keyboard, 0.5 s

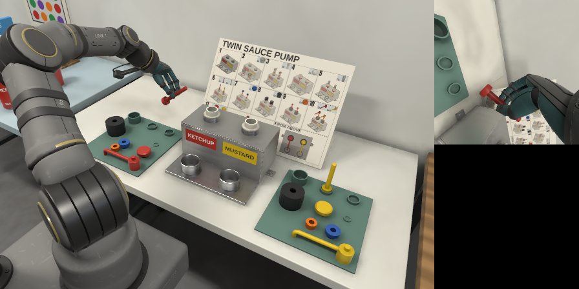R -117 466 867, 47 86 -21, 30 7 95, 7, tips 13 29 104, 20 48 105, 6 48 105. Base. Camera 616, 1 60 80, 100 -2 0

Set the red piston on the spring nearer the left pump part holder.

> d38 r29 s27 k7 e2 l19 x7
